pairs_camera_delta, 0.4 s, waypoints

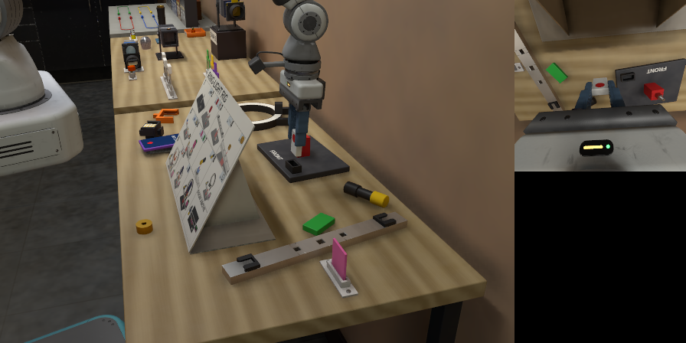R 78 -69 987, -3 90 44, -27 -43 86, 29. Base. Camera 1220, -2 -90 -44

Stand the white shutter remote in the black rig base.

position x=+1 y=-1 z=+86 rotation rx=+0.6 ry=-2.8 rz=-4.2 grip=-6
